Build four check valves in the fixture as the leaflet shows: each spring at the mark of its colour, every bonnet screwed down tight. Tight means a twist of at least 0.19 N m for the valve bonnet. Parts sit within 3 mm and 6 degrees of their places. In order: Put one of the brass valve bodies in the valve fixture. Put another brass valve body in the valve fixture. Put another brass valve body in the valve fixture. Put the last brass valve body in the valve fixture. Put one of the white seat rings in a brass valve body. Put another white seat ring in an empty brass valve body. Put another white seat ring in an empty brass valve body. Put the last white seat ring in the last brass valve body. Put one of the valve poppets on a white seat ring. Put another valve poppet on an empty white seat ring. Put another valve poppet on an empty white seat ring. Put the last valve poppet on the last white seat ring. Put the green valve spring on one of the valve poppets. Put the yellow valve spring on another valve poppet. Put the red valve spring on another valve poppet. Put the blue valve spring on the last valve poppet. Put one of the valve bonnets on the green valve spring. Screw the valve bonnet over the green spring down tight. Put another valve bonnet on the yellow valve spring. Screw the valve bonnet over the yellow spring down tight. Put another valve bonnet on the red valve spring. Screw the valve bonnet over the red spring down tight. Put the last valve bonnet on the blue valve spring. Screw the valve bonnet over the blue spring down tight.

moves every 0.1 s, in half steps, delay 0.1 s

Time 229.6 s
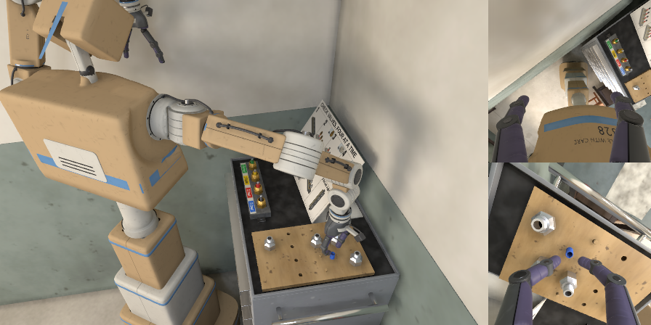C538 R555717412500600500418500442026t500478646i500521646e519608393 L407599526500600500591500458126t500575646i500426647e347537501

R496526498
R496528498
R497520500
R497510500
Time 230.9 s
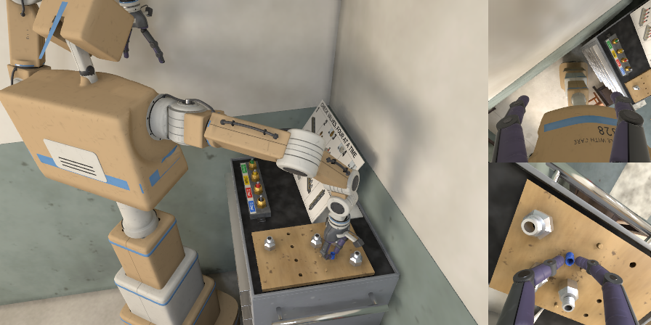C538 R555723412500600500418500442015t500484646i500516646e521610397 L407599526500600500591500458126t500575646i500426647e347537501

Rt500501500i500499500
Rt500503498i500494497
Rt500507497i500489495
Rt500508497i500487495
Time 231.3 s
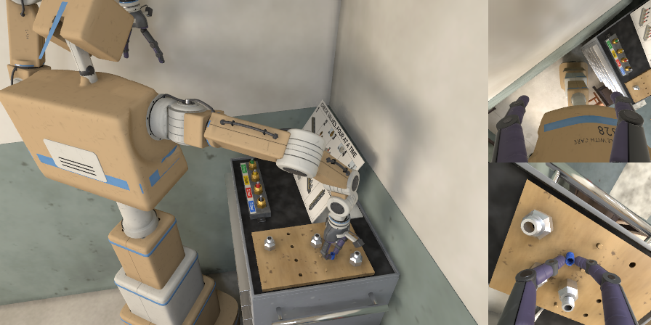C538 R555723412500600500418500442013t500485646i500515647e521610397 L407599526500600500591500458126t500575646i500426647e347537501

R497494500t500508497i500489496
R497492500i500489496
R497484500
R497476500
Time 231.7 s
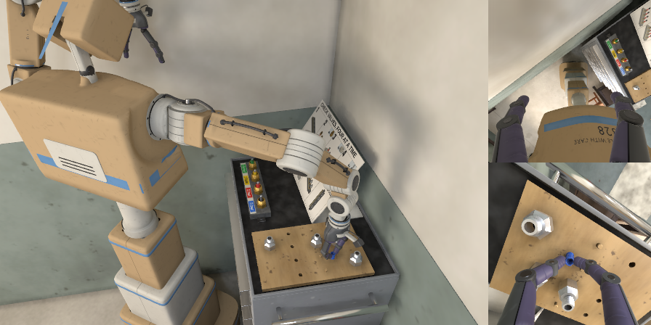C538 R555723412500600500418500442010t500486646i500513646e521610397 L407599526500600500591500458126t500575646i500426647e347537501

R497466500
R496462498
R496474498
R496488498
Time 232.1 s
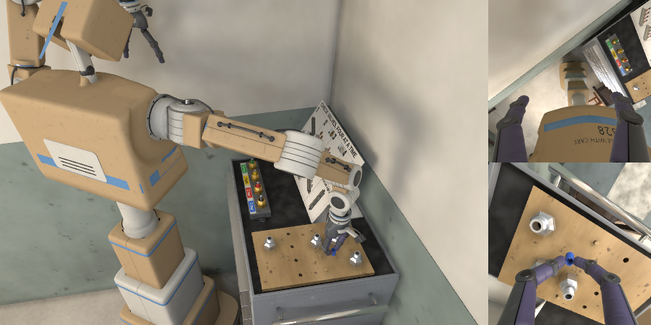C538 R555717412500600500418500442010t500486646i500513646e519608393 L407599526500600500591500458126t500575646i500426647e347537501

hold
hold
R490478507
R482458516
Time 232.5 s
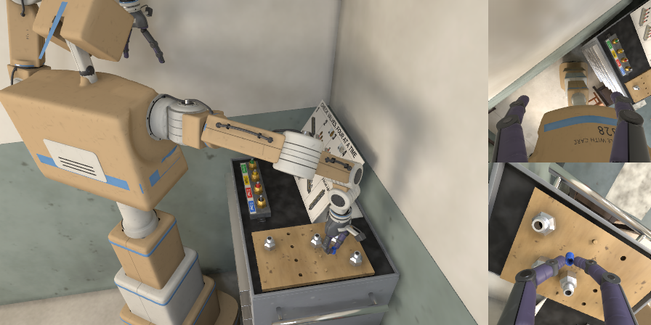C538 R555716411500600500418500442010t500486646i500513646e519608392 L407599526500600500591500458126t500575646i500426647e347537501

R463450535
R446454555
R434462572
R428470578
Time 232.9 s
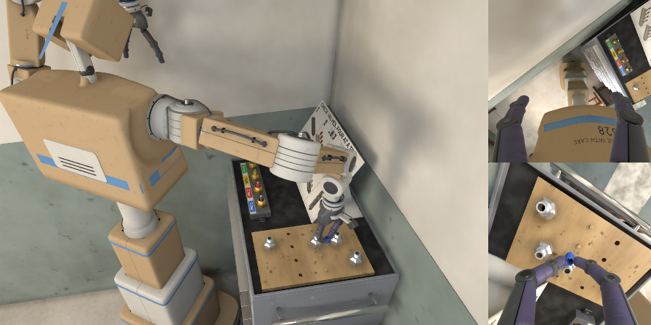C538 R549708418500600500418500442010t500486645i500513646e516605388 L407599526500600500591500458126t500575646i500426647e347537501

R425480581
R424486582
R425490581
R424490582
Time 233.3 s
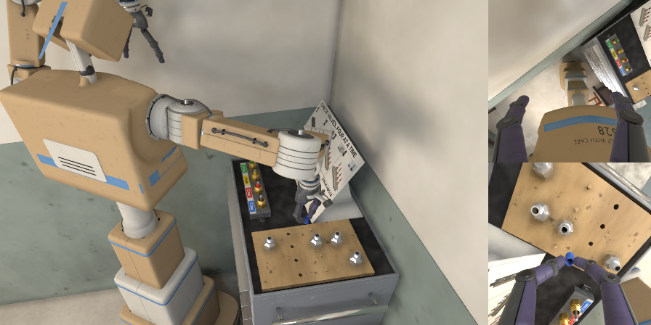C538 R534704435500600500418500442010t500486645i500513646e519606391 L407599527500600500591500458126t500575646i500426647e347537501

R426492578
R424496579t500505498i500493498
R425498581t500503499i500496499e532512593
R427500579
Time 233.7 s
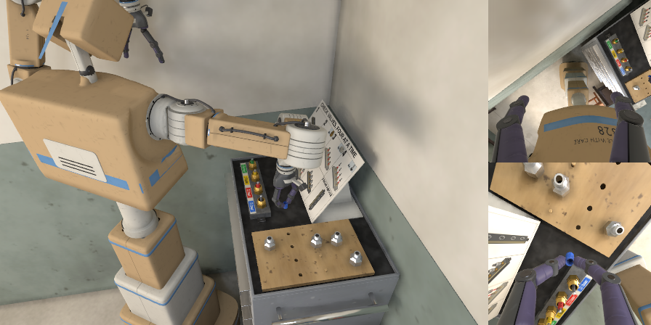C538 R519703451500600500418500442010t500486645i500513646e525609405 L407599526500600500591500458126t500575646i500426647e347537501

R433500575i500495498
R435506563
R451506549
R467510532
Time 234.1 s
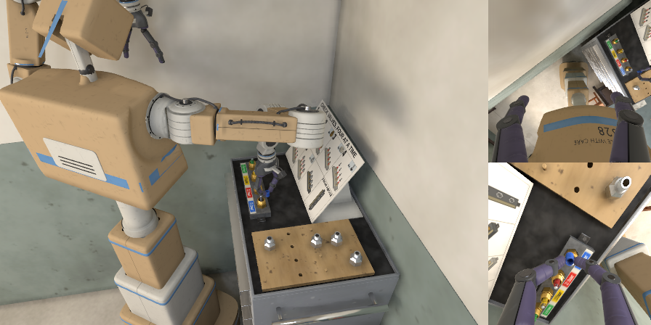C538 R505704467500600500418500442011t500486646i500514646e528612425 L407599527500600500591500458126t500575646i500426647e347536501

R482510516
R491508504
R496504498
hold
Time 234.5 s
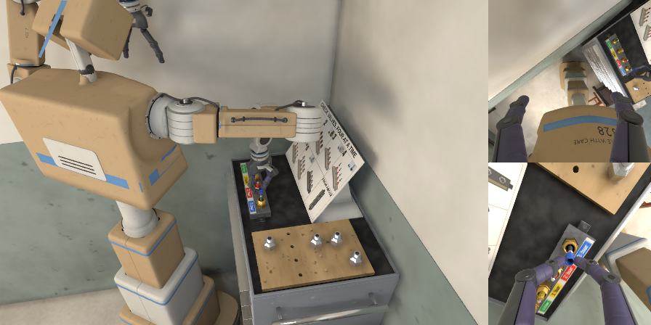C538 R501706471500600500418500442011t500486646i500514646e528614432 L407599526500600500591500458126t500575646i500426647e347536501

hold
hold
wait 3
R498496497
hold
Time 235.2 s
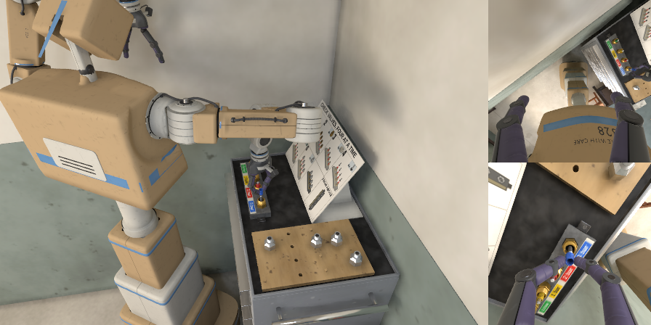C538 R501707471500600500418500442011t500486646i500514646e528614432 L407599526500600500591500458126t500575646i500426647e347536501

hold
hold
R494502499
R494508499
R496510498
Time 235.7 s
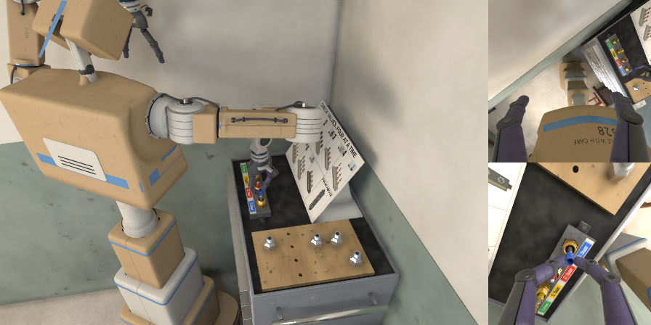C538 R501707471500600500418500442011t500486646i500514646e528614432 L407599526500600500591500458126t500575646i500426647e347536501

R497512500
R497518500
R496526498
R499526498
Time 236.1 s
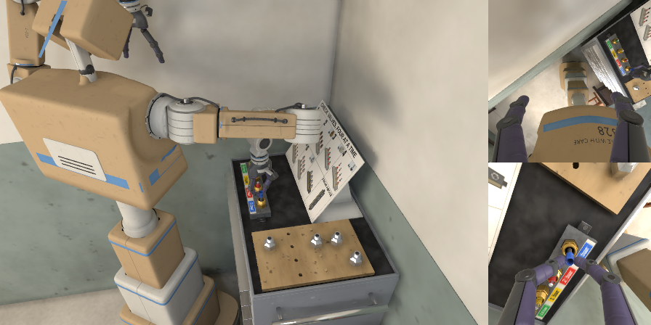C538 R501710471500600500418500442011t500486646i500514646e528616433 L407599526500600500591500458126t500575646i500426647e347536501

R498522497t500502499i500497499
R497510500t500501500i500499500
Rt500499500i500501500
R497494500t500497500i500503500
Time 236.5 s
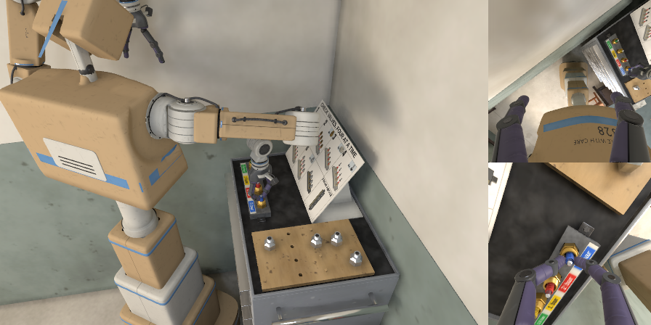C538 R501715471500600500418500442012t500486646i500514646e527618434 L407599526500600500591500458126t500575646i500426647e347536501

Rt500495500i500505500
Rt500493500i500506500
Rt500495500
hold
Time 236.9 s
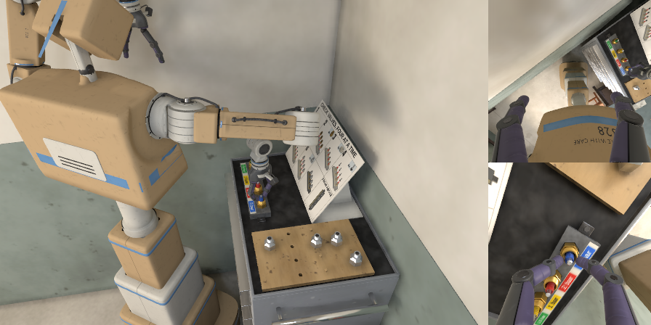C538 R501715471500600500418500442021t500481646i500518646e527618433 L407599526500600500591500458126t500575646i500426647e347536501

R497492500t500494500i500507500
R496472498t500489500i500511500
R497456490500496500500
R501458454500486500500
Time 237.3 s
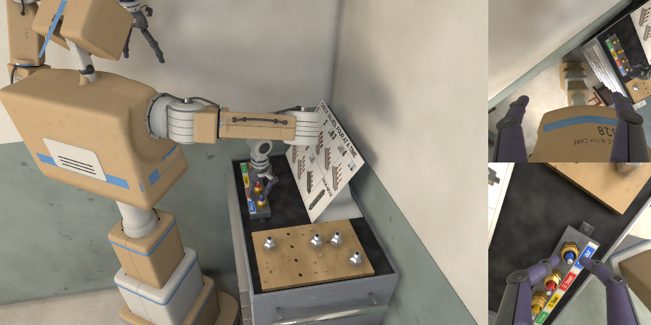C538 R501713471500600500418500442035t500474646i500525647e527617433 L407599527500600500591500458126t500575646i500426647e347536501

R505470416500478500500
R507482392500472500500
R507494385499472498500
R507500382499472498500
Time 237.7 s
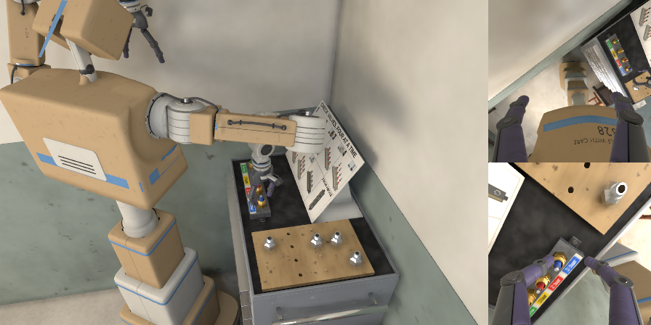C538 R502707457500600501427500432048t500467646i500532647e527613417 L407599526500600500591500458126t500575646i500426647e347536501

R508506390500472500500
R508512397498474501500e450472393
R507520412500478500500
R503526438500486500500
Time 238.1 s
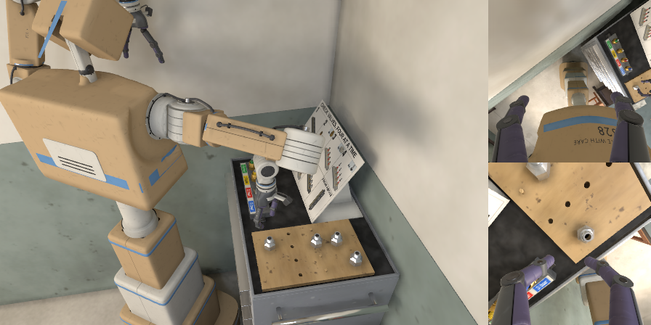C538 R505708434500600500442500419048t500467646i500532647e519607393 L407599526500600500591500458126t500575646i500426647e347536501

R501526462
R498516484
hold
hold
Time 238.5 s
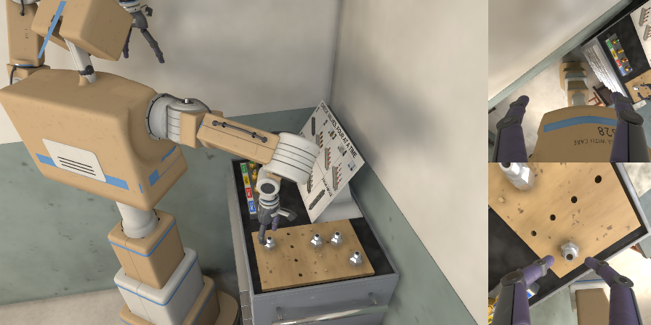C538 R506714425500600500447500415048t500467646i500532647e516605387 L407599526500600500591500458126t500575646i500426647e347537501

hold
R497520500500498500500
R499544498
R499546498500498500500
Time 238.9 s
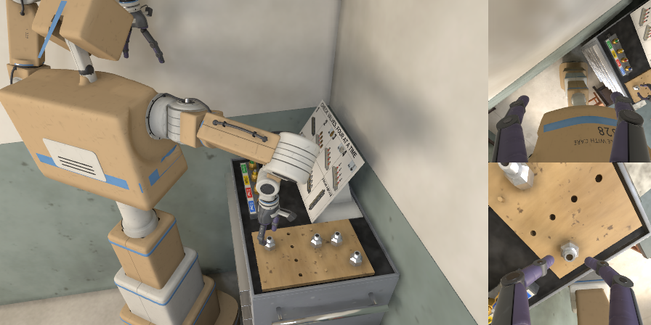C538 R506714425500600500447500415048t500467646i500532647e516606388 L407599526500600500591500458126t500575646i500426647e347537501

R499532498502498499500
R496520498
R496510498e509504516
Re507500512
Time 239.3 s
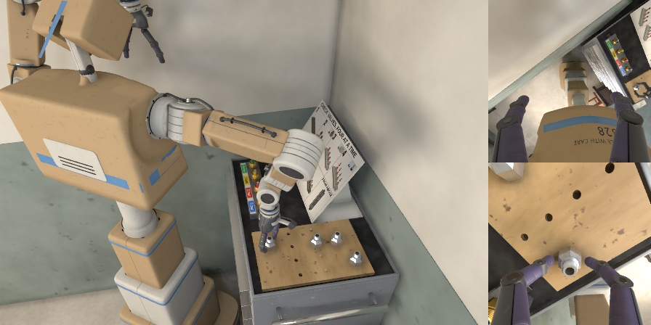C538 R506724425500600500448500415048t500467646i500532647e520609394 L407599527500600500591500458126t500575646i500426647e347537501

hold
hold
Rt500506500i500494500
Rt500512500i500488500
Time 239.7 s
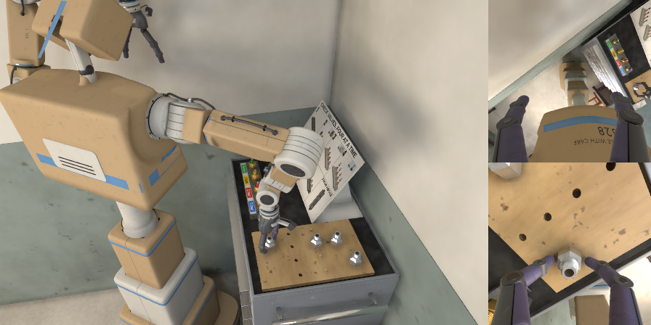C538 R506724425500600500448500415048t500467646i500532647e520609395 L407599526500600500591500458126t500575646i500426647e347537501

Rt500512500
Rt500507498i500489497
Rt500515494i500476490
Rt500525488i500463481
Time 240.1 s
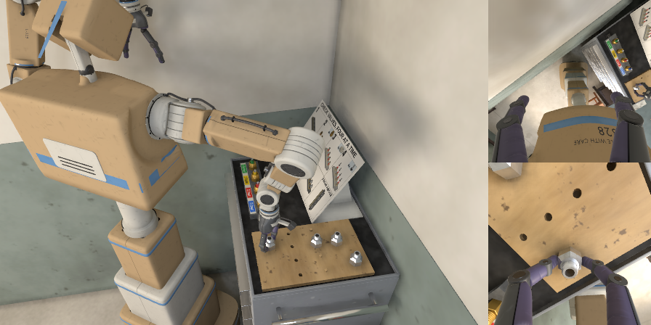C538 R506724425500600500448500415032t500476646i500524647e520608395 L407599526500600500591500458126t500575646i500426647e347537501

hold
R497494500t500527488i500462480
R497490500t500527488i500461480
R497482500i500461479
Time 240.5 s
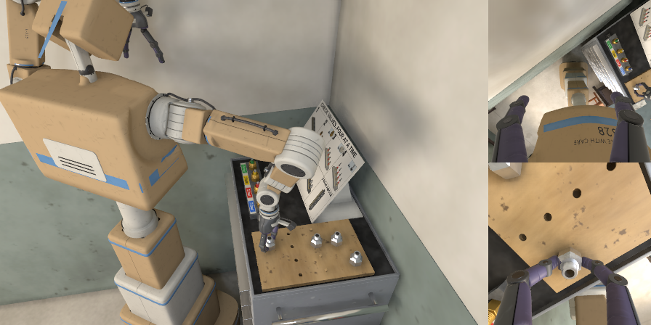C538 R506724425500600500448500415029t500477645i500523646e520608395 L407599526500600500591500458126t500575646i500426647e347537501

R496472498
R496460498
R496454498
R497468500
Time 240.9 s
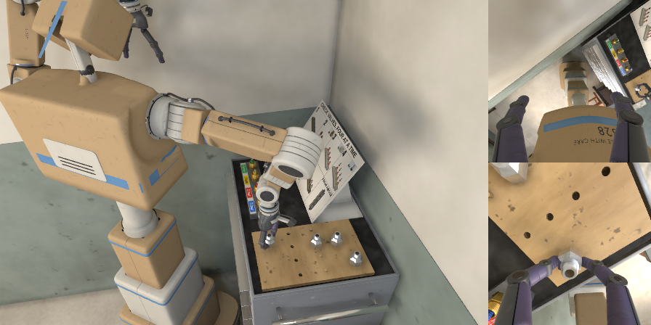C538 R506719425500600500448500415029t500477645i500523646e519606391 L407599526500600500591500458126t500575646i500426647e347537501

hold
hold
hold
hold
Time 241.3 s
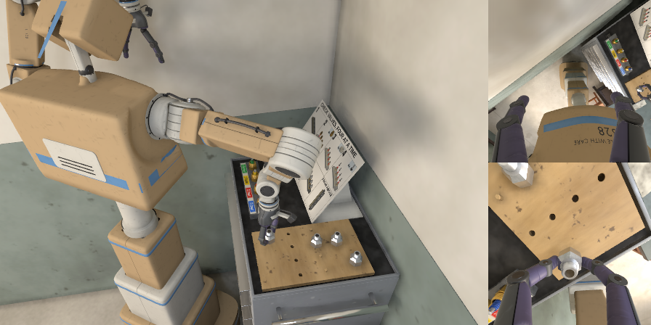C538 R506716425500600500448500414029t500477645i500523646e517604389 L407599526500600500591500458126t500575646i500426647e347537501

hold
R496480511500488500500
R495464526500476500500
R491460554500462500500
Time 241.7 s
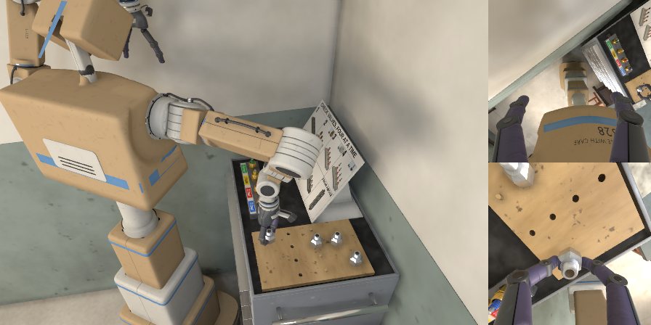C538 R506716425500600500449500414029t500477645i500523646e517604389 L407599526500600500591500458126t500575646i500426647e347537501

R487464580500452500500
R487470597499444498500
R488476604499442498500
R486484605500442500500
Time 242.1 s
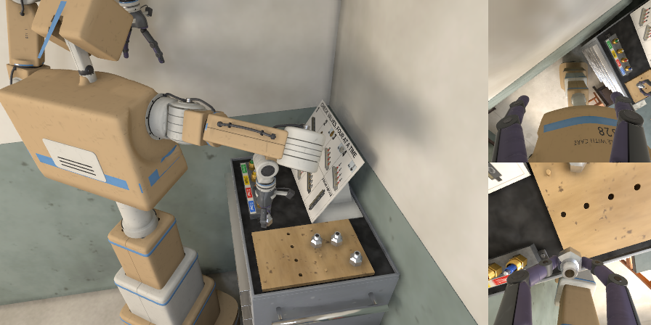C538 R504708440500600500481500402029t500477645i500523646e523608399 L407599526500600500591500458126t500575646i500426647e347537501

R485486604500444500500
R483488605500442500500e516520615
R485490604500442500500e508508614
R485492604500442500500e499498613
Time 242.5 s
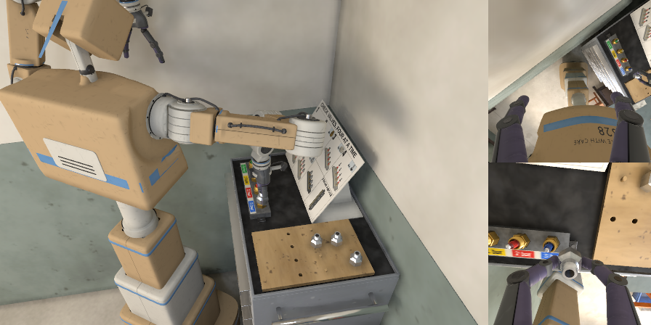C538 R501705462499600500522500403029t500477645i500523646e528615422 L407599526500600500591500458126t500575646i500426647e347536501

R485492604502442499500e491488612
R486492605502442499500e484482606
R488494604502442499500
R485496604502442499500
